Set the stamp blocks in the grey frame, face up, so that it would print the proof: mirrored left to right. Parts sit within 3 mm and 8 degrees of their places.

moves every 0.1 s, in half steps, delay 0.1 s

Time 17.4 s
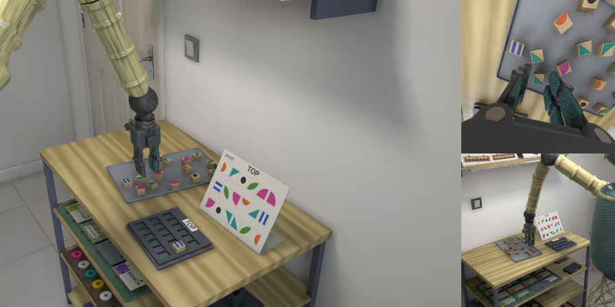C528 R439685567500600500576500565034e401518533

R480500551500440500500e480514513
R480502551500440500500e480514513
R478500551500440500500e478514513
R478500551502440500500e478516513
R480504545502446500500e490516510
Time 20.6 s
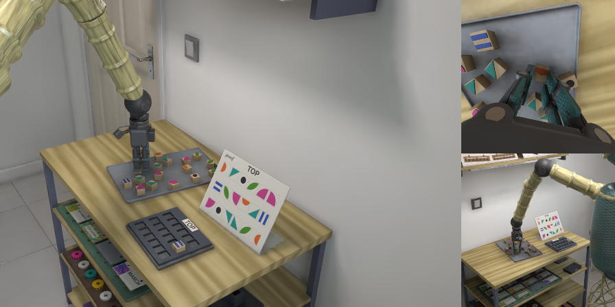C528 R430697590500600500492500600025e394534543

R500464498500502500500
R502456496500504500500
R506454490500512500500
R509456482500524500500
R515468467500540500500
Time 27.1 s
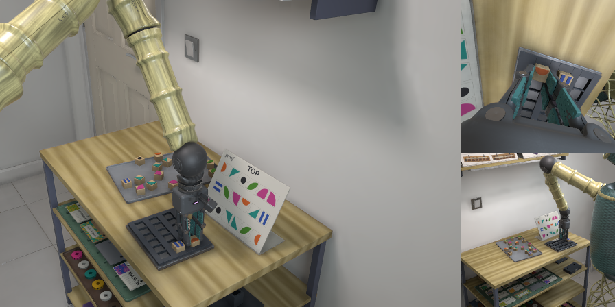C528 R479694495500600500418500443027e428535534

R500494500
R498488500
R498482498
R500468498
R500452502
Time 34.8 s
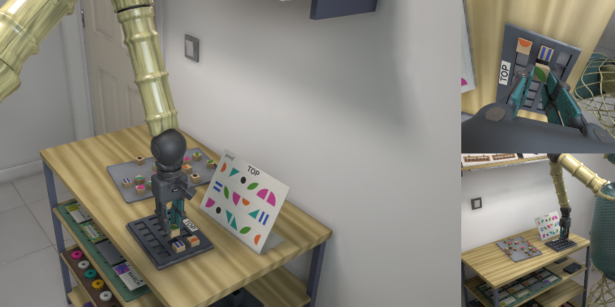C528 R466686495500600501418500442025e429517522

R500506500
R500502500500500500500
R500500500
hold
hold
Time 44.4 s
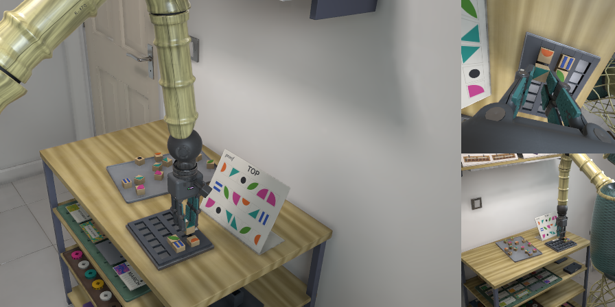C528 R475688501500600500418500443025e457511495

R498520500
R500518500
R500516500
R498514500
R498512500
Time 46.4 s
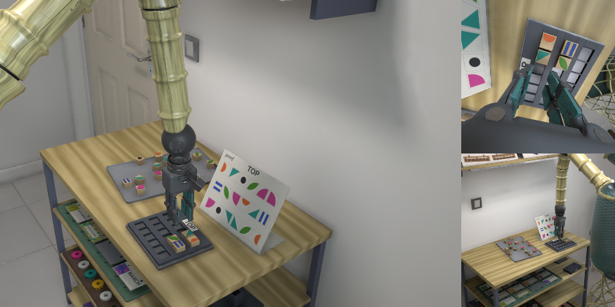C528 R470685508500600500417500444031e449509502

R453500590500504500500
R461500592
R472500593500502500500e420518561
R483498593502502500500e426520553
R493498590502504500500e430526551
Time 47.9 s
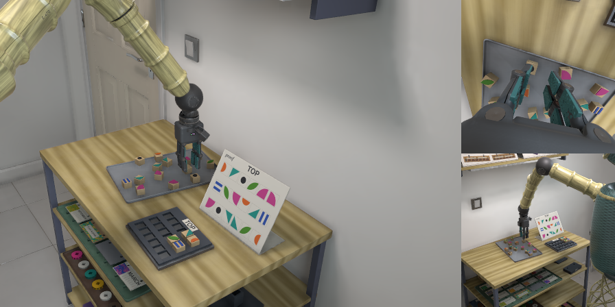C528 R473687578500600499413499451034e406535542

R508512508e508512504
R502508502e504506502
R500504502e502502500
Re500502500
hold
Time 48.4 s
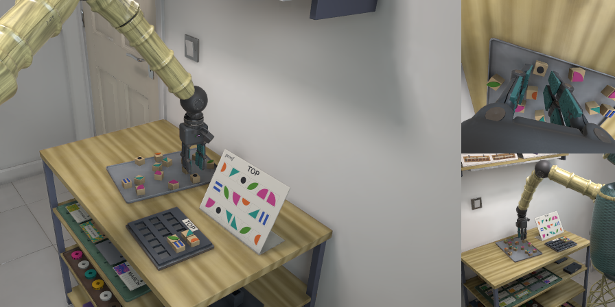C528 R475689581500600500413500451034e409539543

hold
R498506500
R498514500500502500500
R498520500
R500522500
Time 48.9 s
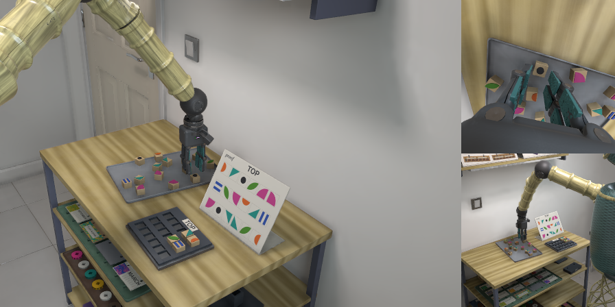C528 R475691581500600500412500452034e409540543

R500520500
R498518500e508510502
R498514500e508508502
R500508500e504506502
R502504500e502502500
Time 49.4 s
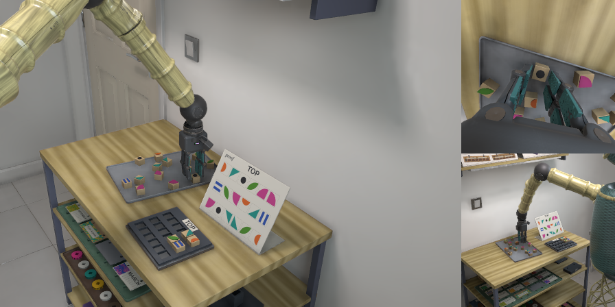C528 R475696581500600500412500452034e410544544

hold
hold
R498498500500500500481
hold
R500500500
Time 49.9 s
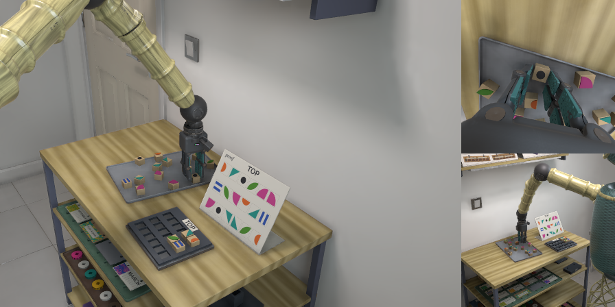C528 R475697581500600500412500452026e411544544

hold
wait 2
R500490500
R500478500
R498464498
R494456492e488464488
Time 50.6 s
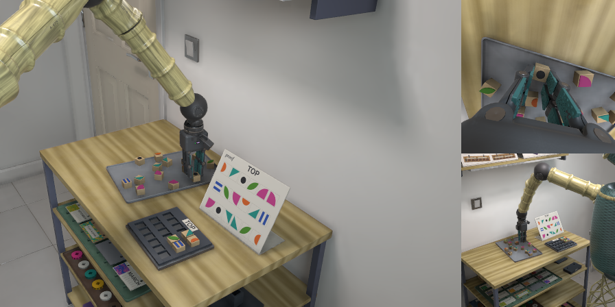C528 R475695581500600500412500452025e410543544

R487454478e485454485
R480458461e485448481
R472468437500498500500e493444474
R465480417498496500500e503440468
R466492405498496500500e519446463
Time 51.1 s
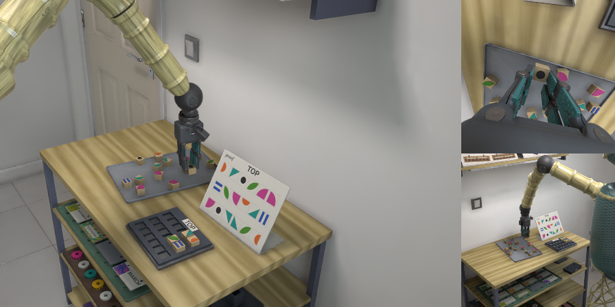C528 R471684572500600501413501451025e407530539

R474498401500496500500
R480502399500496500500
R486500400498496500500e552462456
R492500398498496502500
R502500400498496502500
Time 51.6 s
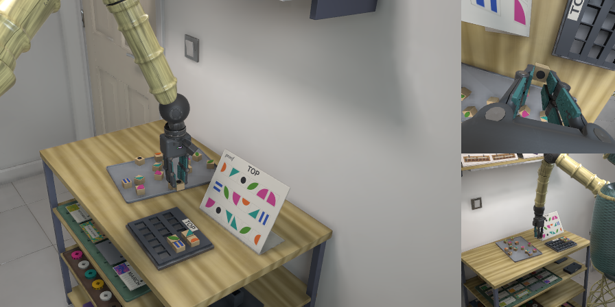C528 R464683545501600501415501448025e417516527

R510502398498496500500
R516502399498496500500
R520504407500496500500
R521508421500496500500e578492435
R518510439e558502452
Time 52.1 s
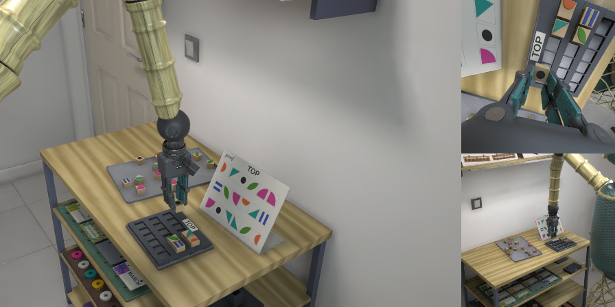C528 R467683518500600501417500444025e439509509

R514512459e541506470
R509512478
R504510490
R500508496
R500506500
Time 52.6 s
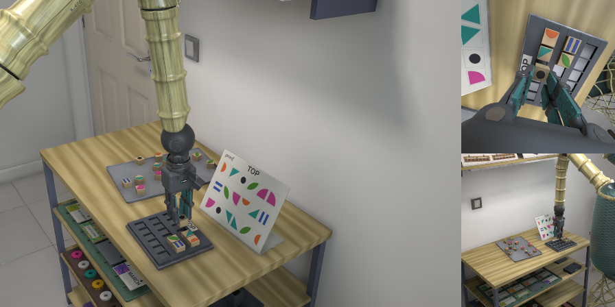C528 R471687508500600500418500443025e451510501

hold
hold
hold
R498506500500498500500
R500514500
R500518500
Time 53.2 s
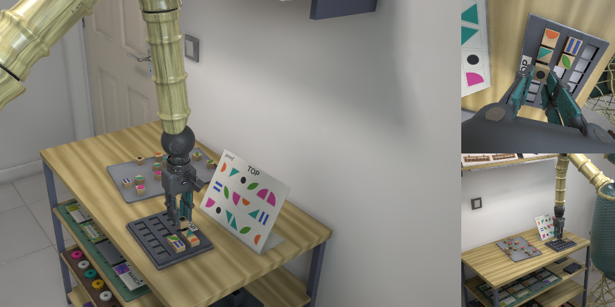C528 R471688507500600500418500443025e452512501

R500518500
R498516500
R498516500
R500514500
R500512500
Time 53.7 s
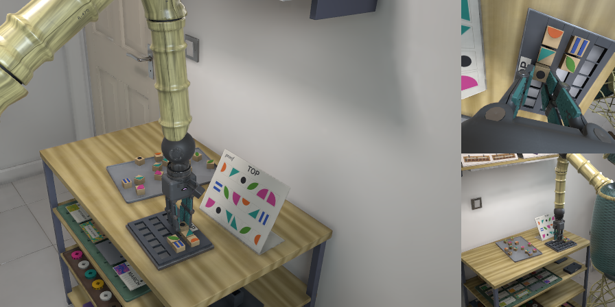C528 R471693508500600500418500443025e456516501

hold
R498502500
hold
hold
R498500500500500500510
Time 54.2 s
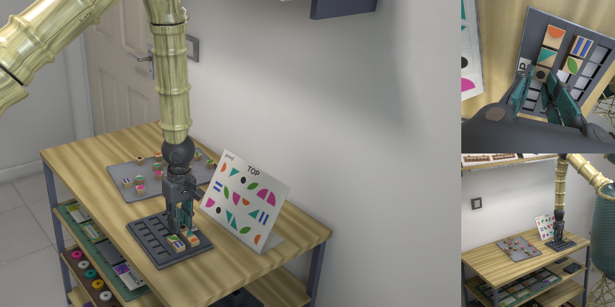C528 R471695508500600500418500443025e457517501

R498498500500500500505
hold
R500494500
R500490498
R498484500
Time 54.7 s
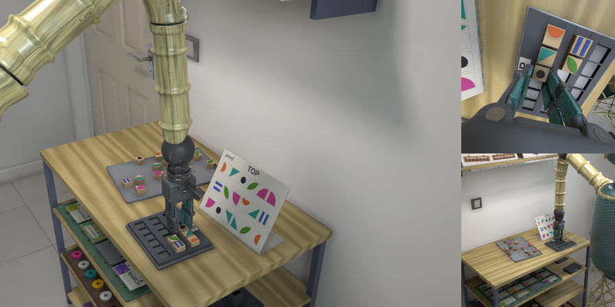C528 R471694508500600500418500443030e456517501

R498474504
R496464512
R489464532500496500500
R482472555500494500504e434484543
R479484579500494500500e426498559
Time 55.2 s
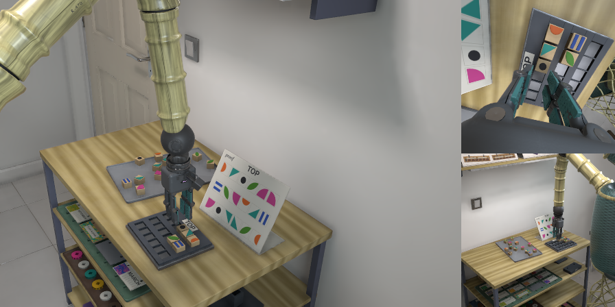C528 R470687511500600500419500442030e448511504

R480496595500492500500e421512569
R480500601500492500500e421520569
R482500601500492500500e424522561
R486498601500492500500e432524555
R490498600500492500500e438526548
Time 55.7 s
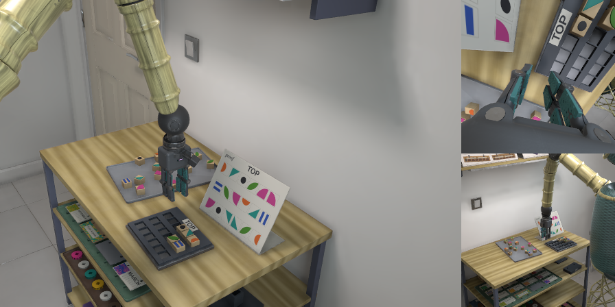C528 R465685536500600500423500436034e426514522

R492500602502490500500e442530546
R496500602502490500500e448534542
R500500600502492500500e455536538
R504498598502492500500e463538533
R506498600500492498500e471540529
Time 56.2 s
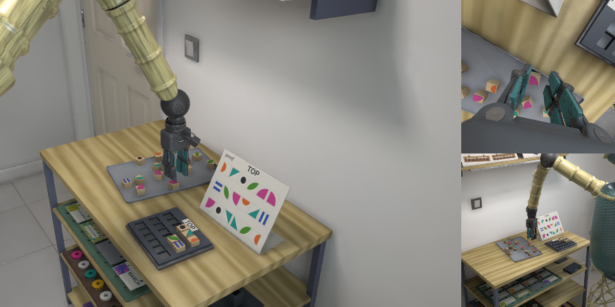C528 R463685564500600500429500430034e409524535

R508500600500492498500e477544529
R512500600502492500500e485546527
R516500599502492500500e493550524
R520500599502490500500e499556524
R522500597502492500500e507556522
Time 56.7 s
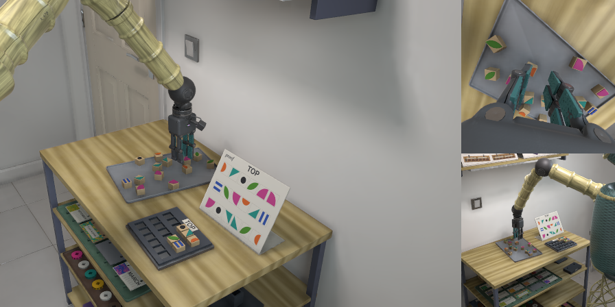C528 R466685592500600499434500425034e403537543

R523504589502492500500e515556517
R523508577502494500500e517556515
R518512557502496498500e516548511
R514512540502496498500e514536507
R507512522
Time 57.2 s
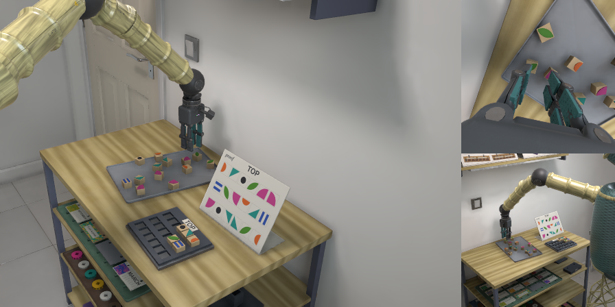C528 R472687614500600499439499420034e406552548

R504510510
R502510502
R500506500
hold
hold
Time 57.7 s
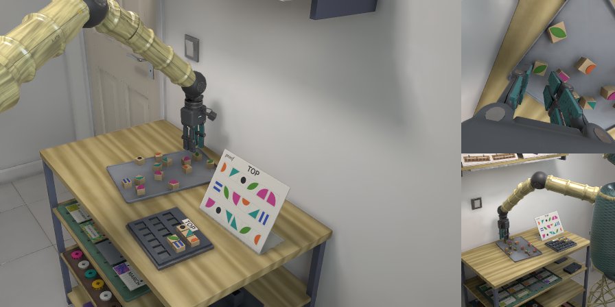C528 R473690617500600500440500420034e408557549

hold
R502510500
R504520502500502500500
R504526500
R502526500
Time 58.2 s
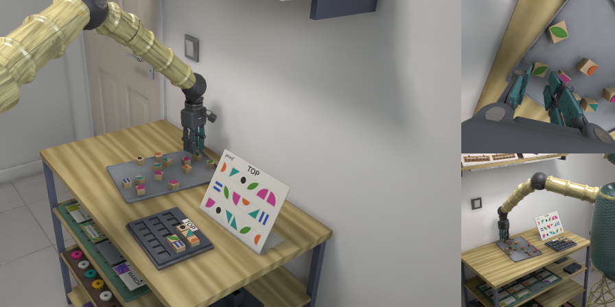C528 R473692617500600500440500420034e408559549

R500522500
R500514500
hold
hold
R498500500500500500481
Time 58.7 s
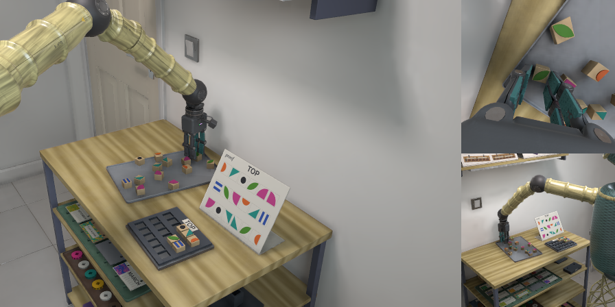C528 R474697618500600500440500420034e409563550

R498500500
hold
hold
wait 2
R500490500
R500478498
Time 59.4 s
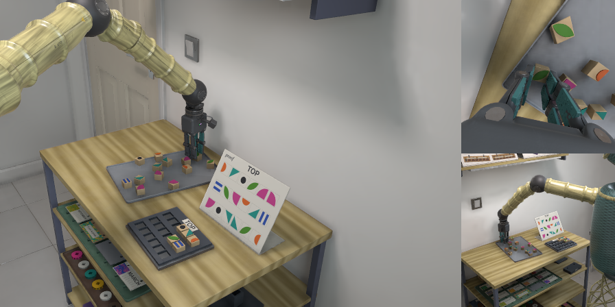C528 R473697618500600500440500420025e409563550

R498464498e500470494
R496454496
R491452480500502500500
R484458461500504500500
R478468437500506502500
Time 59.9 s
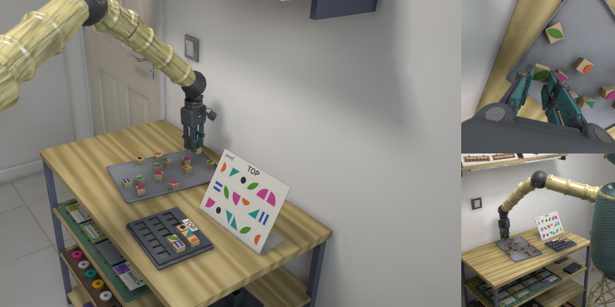C528 R473688616501600500439501421025e407554548

R473480419498506502500e481434481
R472492407498508500500e487436478
R472498403498508500500e491440476
R476500401498508500500e497446476
R480500401498510500500e503450476
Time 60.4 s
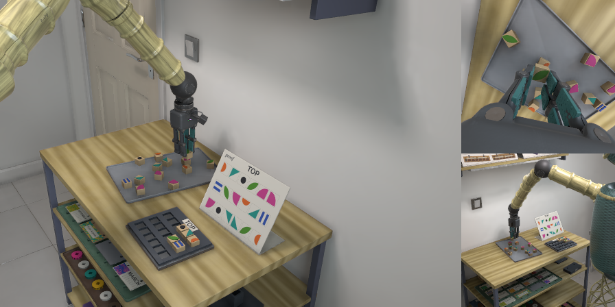C528 R466683594500600501434501425025e403536543

R484500403498510502500
R486500402498508502500
R490502402500508500500e527458469
R494500402500508500500e537460465
R498498400498508500500e543462462
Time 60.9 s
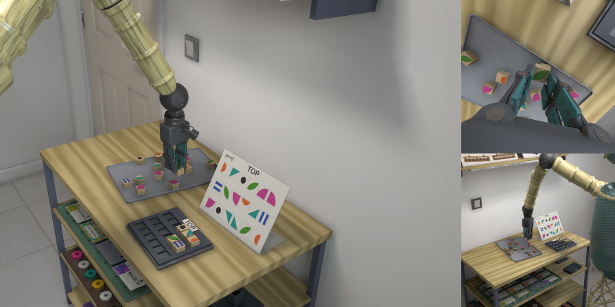C528 R461683566500600501428501431025e407522535

R500500400498508500500
R504500400498510500500
R508500402498510502500
R512500401498508502500e572474445
R514502403500508500500e578478439
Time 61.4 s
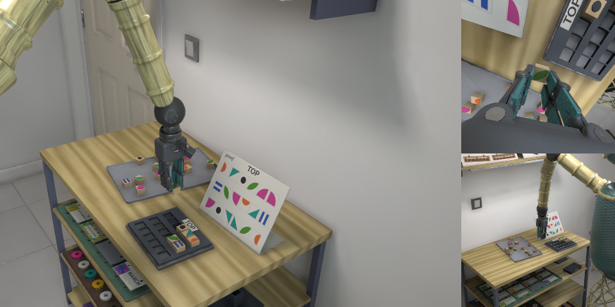C528 R462683539500600500422500437025e421513523

R515506411500508500500e570486445
R515508423498506500500e564494452
R514510441498504500500e553500464
R510512458500504500500
R505512476
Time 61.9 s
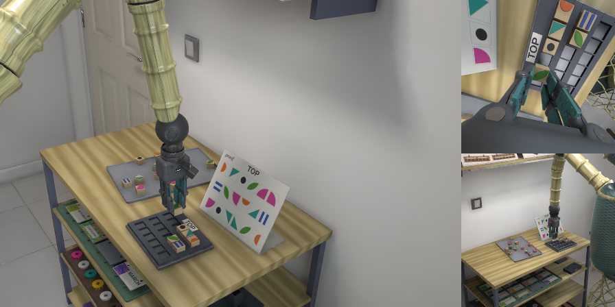C528 R466685517500600500419500442025e441509508

R502512490
R500508498
R498504500
R498502500
hold
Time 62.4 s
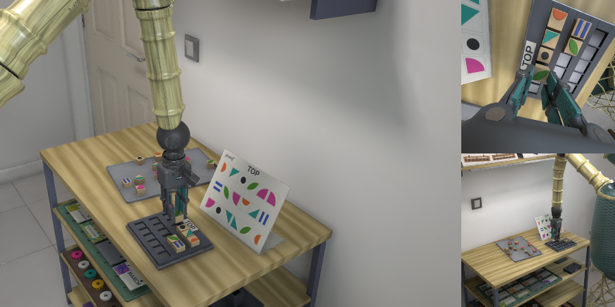C528 R467687513500600500418500443025e446511506

R500500500
hold
R500500500
R500506498
R500514498
R500518500500502498500
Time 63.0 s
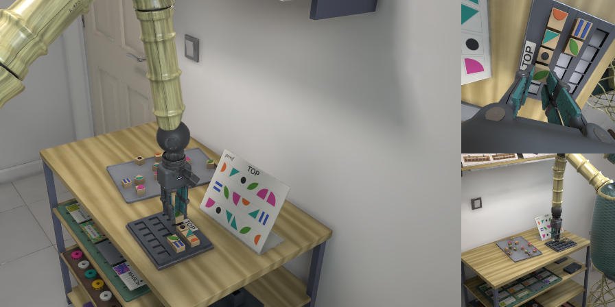C528 R467688513500600500418500443025e447512506

R500518500
R498516500500500500500
R498516500
R498516500
R500512500
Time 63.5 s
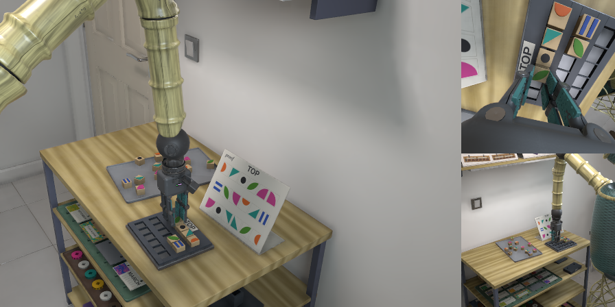C528 R467693513500600500418500443025e451516506

R500506500
hold
hold
R500502500500500500510
R500500500500500500505
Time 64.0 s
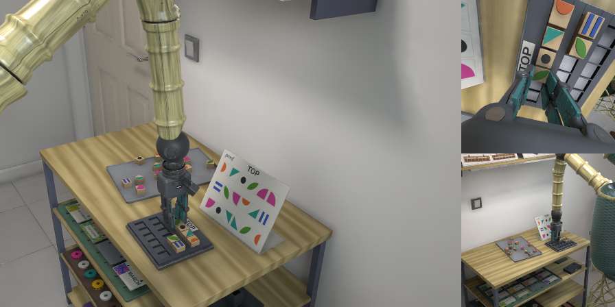C528 R467695513500600500418500443025e452518506

hold
R498496500
R498490500
R500484502
R498472504
